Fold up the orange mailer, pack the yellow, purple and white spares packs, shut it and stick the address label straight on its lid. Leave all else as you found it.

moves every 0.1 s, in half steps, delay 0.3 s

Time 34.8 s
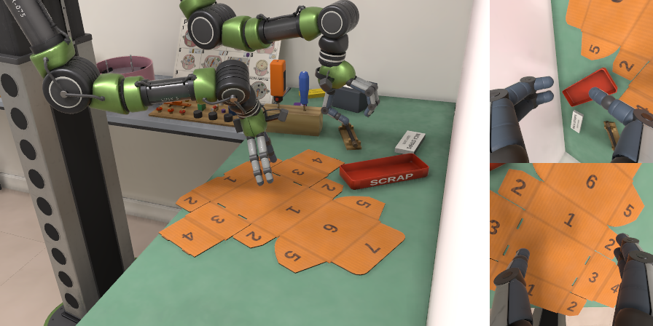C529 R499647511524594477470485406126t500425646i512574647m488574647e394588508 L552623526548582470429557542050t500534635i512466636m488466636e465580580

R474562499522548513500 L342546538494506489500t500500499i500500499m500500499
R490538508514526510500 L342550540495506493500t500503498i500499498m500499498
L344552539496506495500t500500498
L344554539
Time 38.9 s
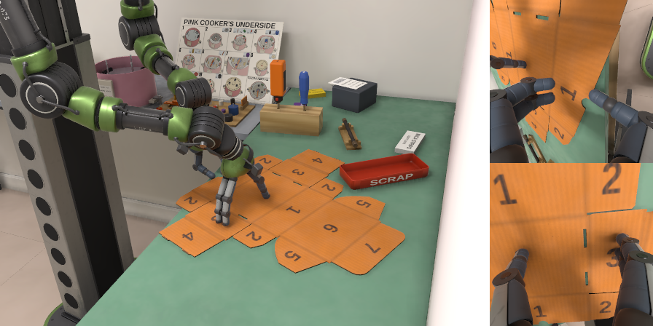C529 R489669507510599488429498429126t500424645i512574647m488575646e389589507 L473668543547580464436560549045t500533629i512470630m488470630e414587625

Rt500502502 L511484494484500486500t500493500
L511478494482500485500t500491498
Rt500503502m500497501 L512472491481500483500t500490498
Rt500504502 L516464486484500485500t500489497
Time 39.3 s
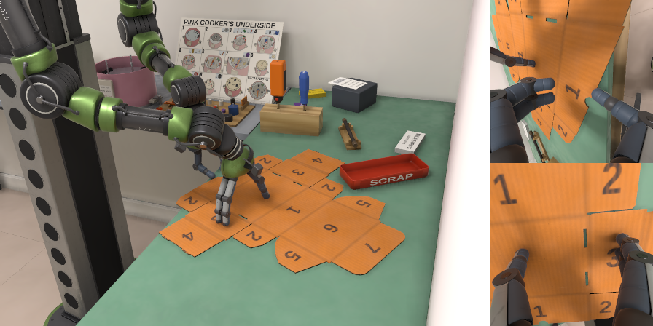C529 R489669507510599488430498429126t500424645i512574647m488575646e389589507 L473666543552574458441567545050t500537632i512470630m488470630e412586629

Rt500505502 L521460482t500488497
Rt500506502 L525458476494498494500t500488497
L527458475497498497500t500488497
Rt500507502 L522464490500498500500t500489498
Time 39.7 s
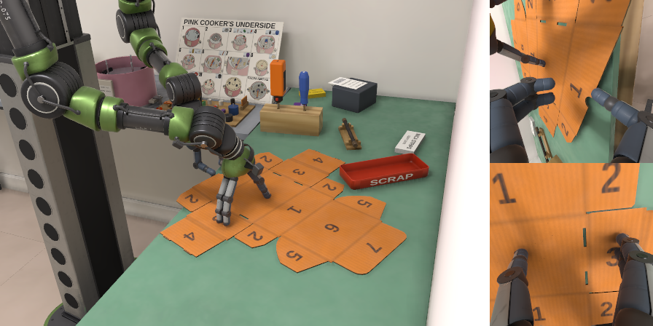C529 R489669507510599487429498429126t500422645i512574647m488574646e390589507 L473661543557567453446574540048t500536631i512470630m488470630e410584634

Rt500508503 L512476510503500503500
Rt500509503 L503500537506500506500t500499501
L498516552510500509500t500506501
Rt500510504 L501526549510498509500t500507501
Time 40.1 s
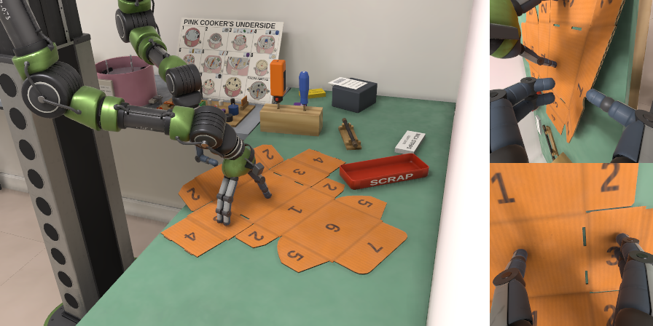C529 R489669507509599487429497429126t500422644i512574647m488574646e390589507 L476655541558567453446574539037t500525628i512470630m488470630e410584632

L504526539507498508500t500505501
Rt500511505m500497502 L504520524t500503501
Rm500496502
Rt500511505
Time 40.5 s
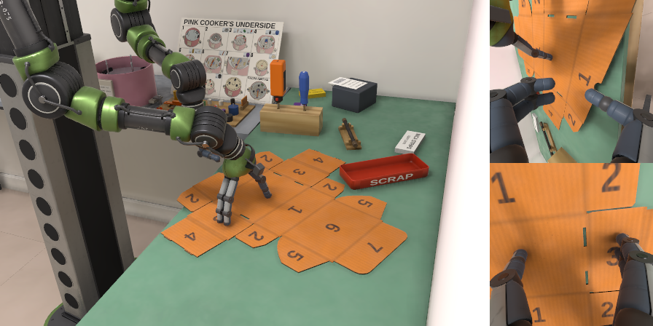C529 R489669507509599487429497429126t500422644i512574647m488575646e390589507 L475657549554572456442570543042t500529629i512470630m488470630e406583632

Rt500512505
hold
Rt500513505m500496501
hold
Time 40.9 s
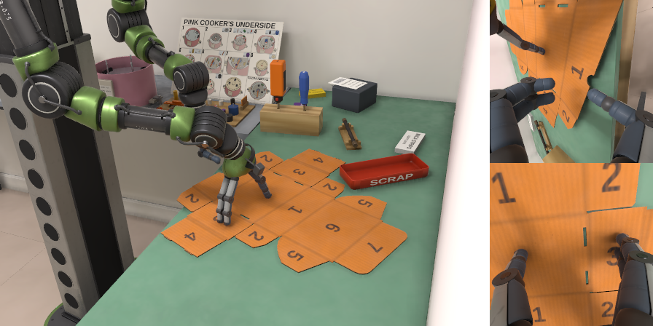C529 R490669507509599487429498429126t500423645i512574647m488575646e390589507 L476659551553573457441568543043t500531630i512470630m488470630e405583632

Rt500513505
Rt500514505 L504502499
Rm500495502
L504502501
Rt500514505
Rt500515505
L502500499
Rt500515506
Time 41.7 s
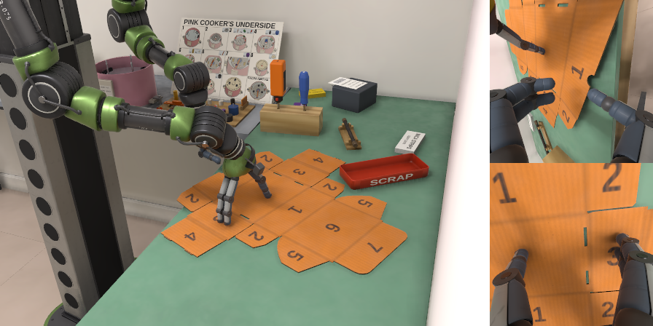C529 R490669507509599488429498429126t500424645i512574647m488575646e390589507 L476659551553573457441568543043t500531630i512470630m488470630e405583632

L506508504503500501500
Rt500515506m500495502 L515520512503500503500
L525536521506500506500
Rt500516505 L533548526507500508500
L537546521507498508500
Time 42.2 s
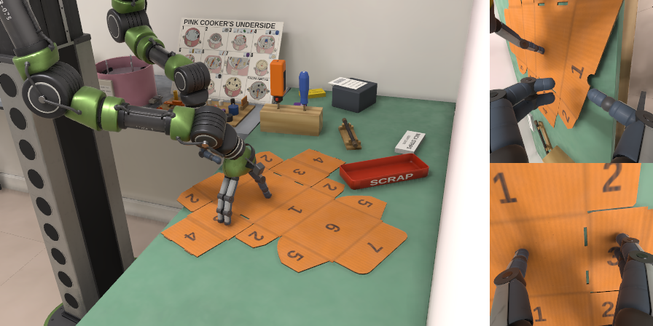C529 R490669507510599488430498429126t500424645i512574647m488574646e390589507 L477660552553574458441568544043t500531630i512470630m488470630e405584631

Rm500495502 L534530505
L530508489
Rt500516506 L525490480
L525474476497500497500
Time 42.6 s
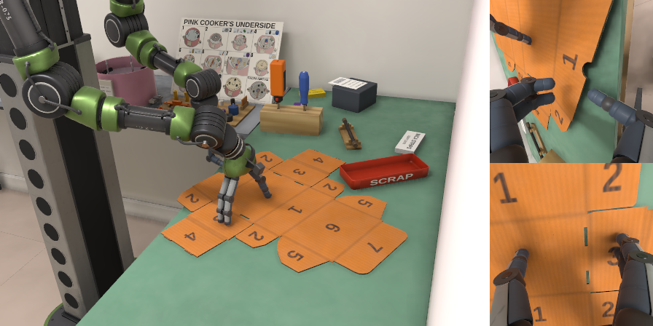C529 R490669507510599488430498429126t500424645i512574647m488574647e390589507 L482667555550577461438564546044t500531630i512470630m488470630e405586624

L528458473492500490500
Rt500517506 L534448471486494486500
L542440470480480486500
L553442470483468495500t500497499
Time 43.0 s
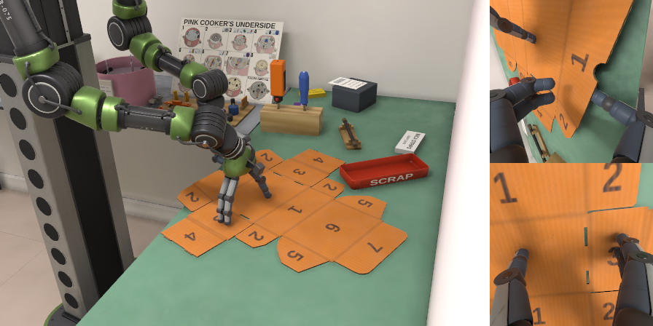C529 R490669507510599488430498429126t500424645i512574647m488574647e390589507 L486664552551576460439565545045t500532630i512470630m488470630e408587622

L569452469491460512500
L581470466499458526500t500495498
Rt500517505 L590488465501456533500
L584502468502460535500t500495499
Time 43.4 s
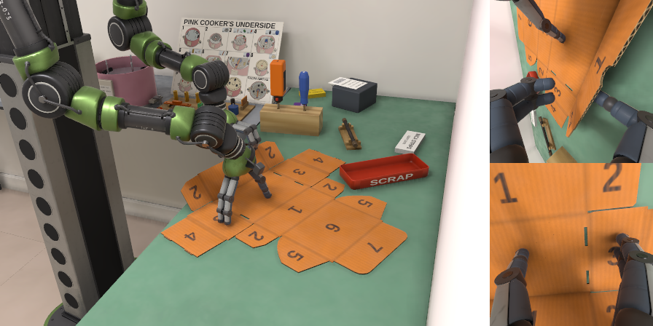C529 R490668507510599487429498429126t500424645i512574647m488574647e390589507 L494655547560571462435570530047t500534630i512470630m488470630e410588620

L573510472500468530500t500495499
L539508486501484515500
Rt500517506 L493494505501506496500t500496500
L446496522505534485500
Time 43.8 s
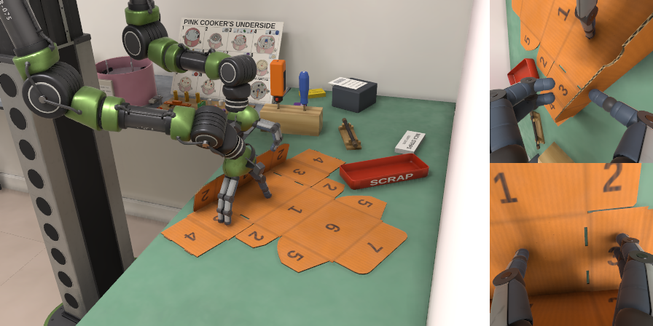C529 R490669508509599488430498429126t500425645i512574647m488574647e390589507 L507654542552582475419556514044t500531629i512470630m488470630e425591606

Rt500517506 L415512535513564489500
L408532540520578497500t500500501
Rm500496501 L417542536525578504500t500501501
Rt500518506 L441538526521560505500t500502500
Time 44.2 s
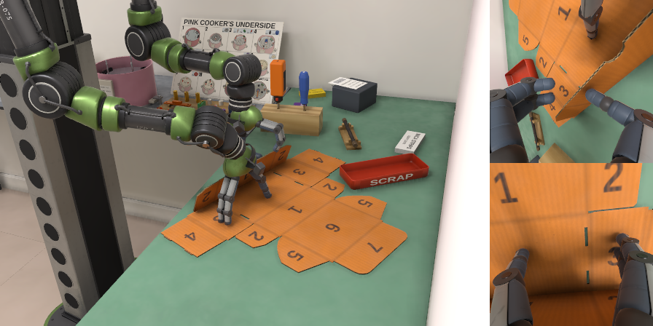C529 R490668507509599488430498429126t500425645i512574647m488574647e390589507 L502654544551581470423559527040t500528629i512470630m488470630e420590609

L465524515t500503500
L485512505505514502500
L496504501
hold
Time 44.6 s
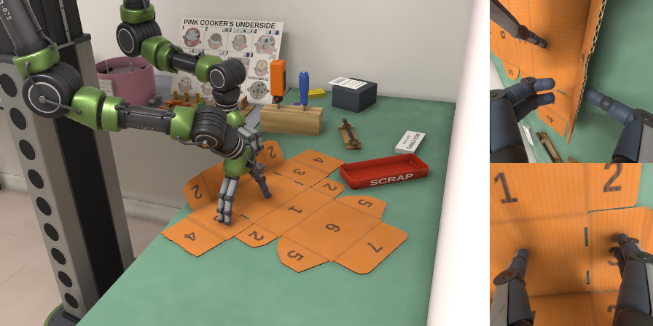C529 R490669507510599488430498429126t500425645i512574647m488574646e390589507 L490660549538585463439552559042t500529629i512470630m488470630e415589614

hold
Lt500496500i500504500m500504500
Lt500495500i500505500m500505500
L500502500499500498500t500495500
Rm500497502 Lt500495500i500505500m500505500
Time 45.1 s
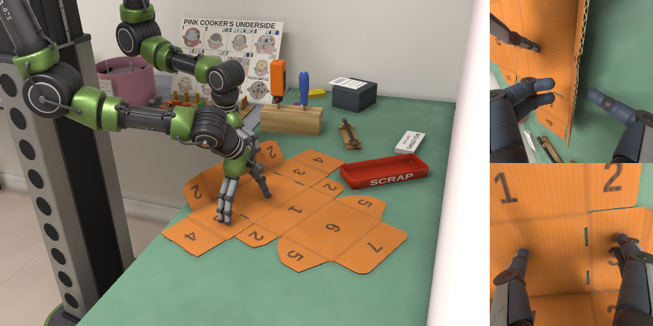C529 R490669508510599488430498429126t500425645i512574647m488574646e390589507 L490661549537586463440552561042t500530629i512471630m488471630e415589614

Lt500495500i500505500m500505500
Rt500518506 L500500500497500499500t500495500i500505500m500505500
Rt500518506 Lt500495500i500505500m500505500
Lt500495500i500505500m500505500
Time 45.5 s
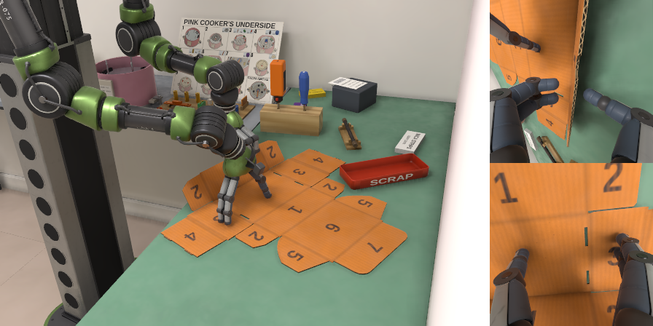C529 R490668508510599488430498429126t500425645i512574647m488574647e390589507 L489661549537585463440553560029t500523629i512477630m488477630e415589614

L500502500499500498500t500495500i500505500m500505500
Rm500497501 Lt500495500i500505500m500505500
L500502500499500498500t500495500i500505500m500505500
R482530498 L500500500497500499500t500495500i500505500m500505500
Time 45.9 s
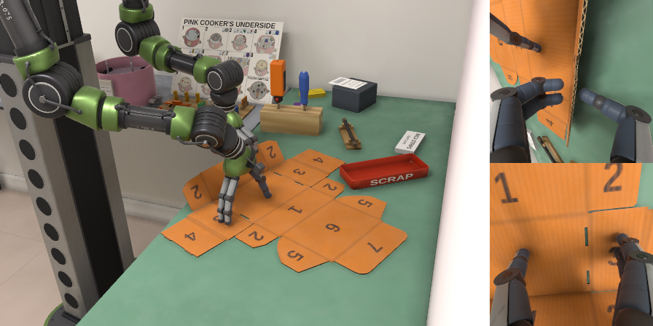C529 R490668508510599488430498429126t500425646i512574647m488574647e390589507 L489661549538584462440554560017t500517629i512483630m488483630e414589615

R486514497492496513500 Lt500495500i500505500m500505500
R490496495491496512500 L500500500t500495500i500505500m500505500
R494480494493496509500m500497500 L500500500499500498500t500495500i500505500m500505500
R497468492496496506500m500500499 L497500499t500501500i500505500m500505500
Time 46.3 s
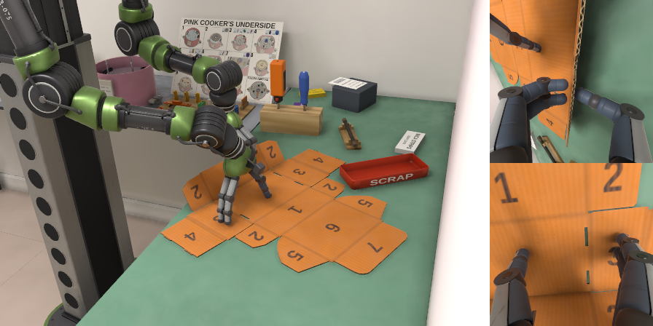C529 R490668507509599488430498429126t500425646i512574647m488573647e390589507 L489661549539584461441555559005t500511629i512489630m488489630e414589615

R500470494t500509502m500503499 L496500499499500498500t500499500i500501500m500500499
R501478496t500495498 L495500498497500499500t500491494i500505496m500505496
R497492491499496503500t500486496 L488500491497496499500t500483487i500510493m500510493
R493498481498494501500t500485495 L483500483499494498500t500480483i500515490m500514491
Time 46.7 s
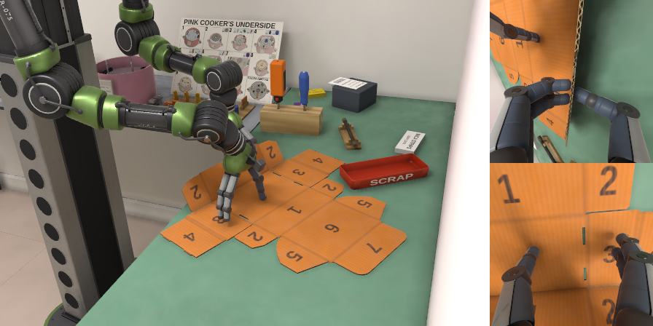C529 R489664506507599487431495428114t500442651i512574647m488572647e389589507 L489661549539583461441555559001t500510630i512493631m488493631e413589616

R490500472500490500500 L473500472500490500500t500482485
R485500465500488500500 L468500465500488500500m500514492
R485500463500486500500 L464500460500488500500t500483487
R486500461500486500500 L464500458500488500500
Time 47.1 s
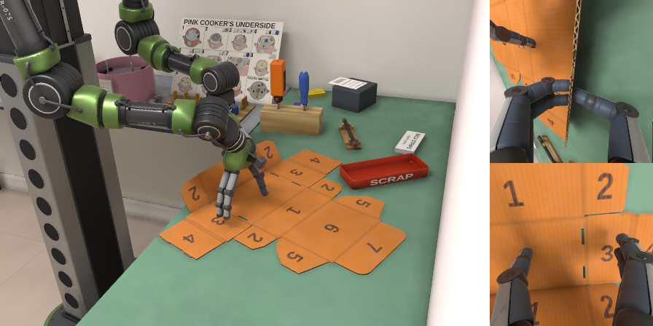C529 R489663504506599486433494426126t500427646i512574647m488574647e389589506 L487661547541583462440556557000t500506627i512493629m488493629e414589617

R486500461500486500500 L464500458500488500500
R486500461500486500500 L465500457500486500500
R486500462500488500500 L466500459500486500500
R485498463500488500500 L466500459500486500500
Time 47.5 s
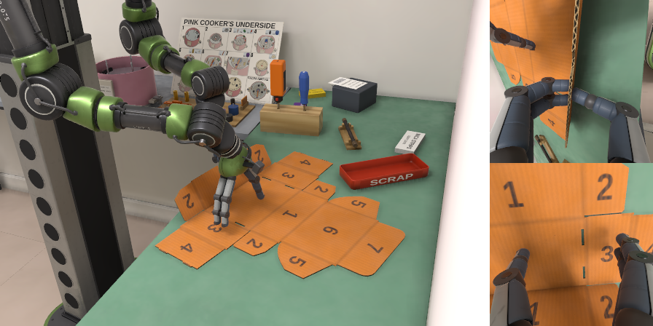C529 R487664497507599487440494420126t500425646i512574647m488574647e389589505 L481661540544583465436556552000t500506627i512493630m488493629e417589618

R485498463500486500500 L464500458500488500500
R485498463500486500500 L465500457498488501500
R488500466498488501500 L469500460498490501500
R490500472498490501500 L474500469501490502500
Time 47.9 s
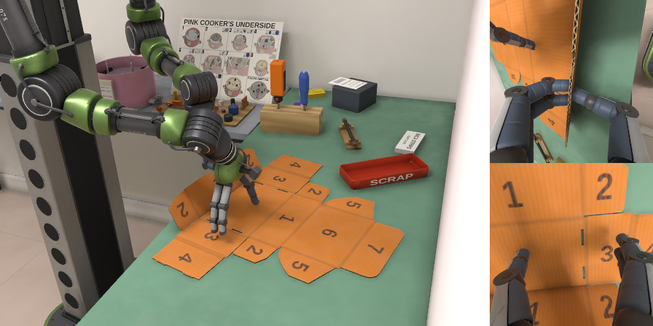C529 R484663491508599488446494416126t500425645i512574647m488574647e388589504 L476661533547583469432556547000t500506627i512493629m488493629e421590616

R494500483 L482500481
R495500491
hold
hold
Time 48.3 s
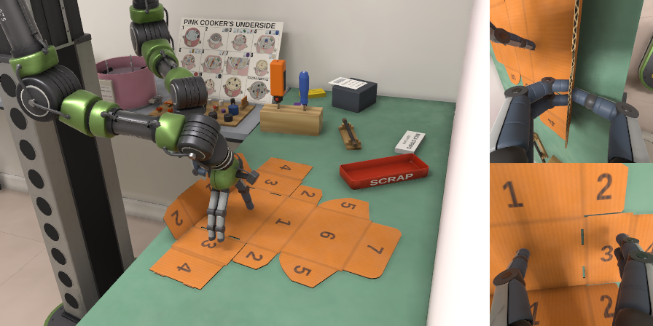C529 R483664486509599488452494413126t500425645i512574647m488574647e389589503 L472661527548583472429556542000t500506627i512493630m488493629e423590614

L498500501
hold
hold
Li500515490
L496500501
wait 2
L496498501
hold
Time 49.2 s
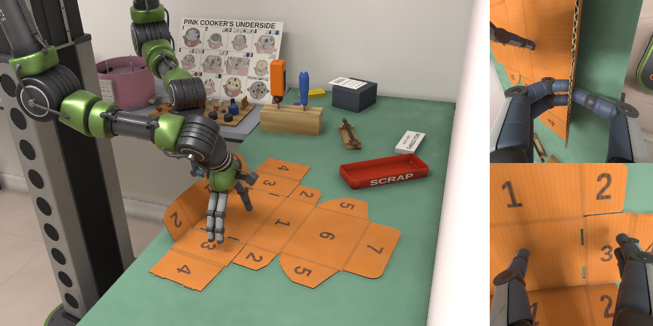C529 R482664485509599488452493413126t500425645i512574647m488574647e389589503 L471661527548583472429556542000t500506627i512493630m488493629e423590613

hold
hold
R496512499500498500500 Lt500491494i500508495m500508496
R494526500 L496496501t500501500i500501500m500501500
R494532500 L489478504499500498500t500501500i500499500m500499500
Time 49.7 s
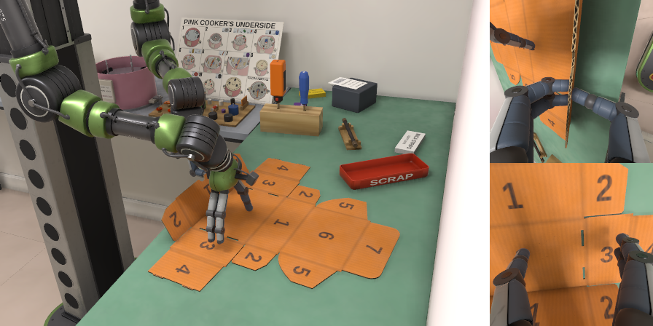C529 R482664485509599488452493413126t500425645i512574647m488574647e389589503 L471661527548583472429556542000t500506627i512493629m488493629e423590614

R494530502 L484454508497496499500t500502500i500497500m500497500
R496524501 L493422515494488506500t500503499i500496499m500496499
R494526502 L513402519488474519500t500508500i500492500m500492500
R494526502 L557416509483456534500t500517501i500485501m500484501
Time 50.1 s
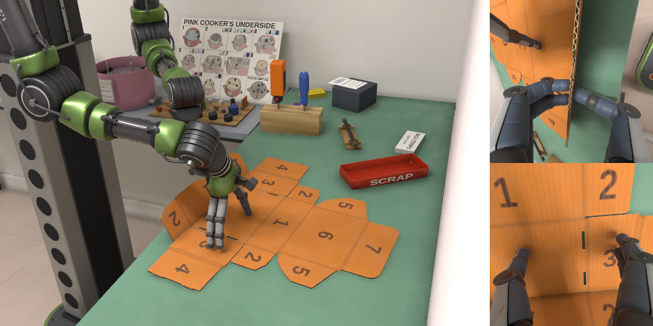C529 R482668485509599488453494412126t500425645i512574647m488574647e389589502 L470658527549583472429556542001t500509629i512491630m488491630e423590615

L600446496475442543500t500519501i500483501m500482501
L633482480472432546500
L647510472471428544500i500493500
Rt500503502 L651530475471424542500t500502500
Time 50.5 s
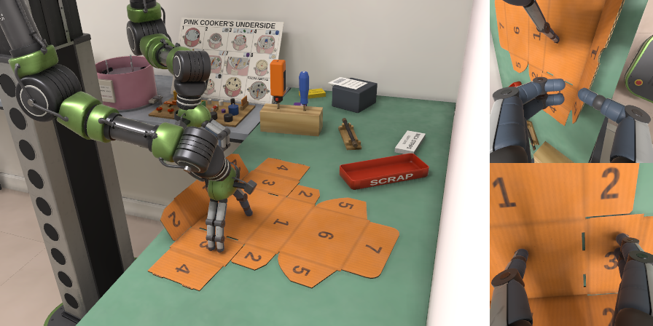C529 R482669485512599491452497412126t500423644i512574647m488574647e389589502 L476644529541587474414546520030t500525629i512477631m488477630e422590612

L648542480472422540500
L643552491471418536500i500499500
Rt500504502m500499500 L638560499470418534500
L628572507470418530500
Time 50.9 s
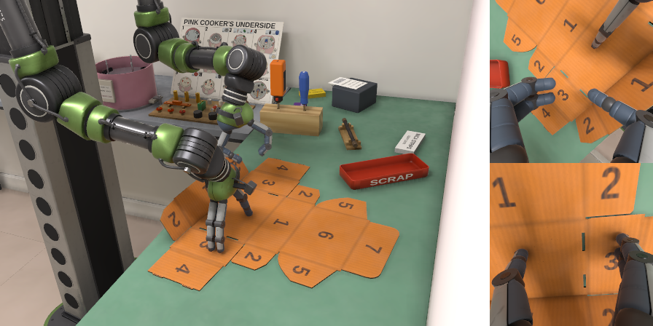C529 R482669485512599491453498412126t500423645i512574647m488575647e389589502 L500648524529592474406522474043t500531629i512471631m488470630e434590598

R495520504491500505500 L615580512472420527500
Rt500504502 L591578512476432521500
Rm500498501 L565566510482448515500
L537544508490470508500
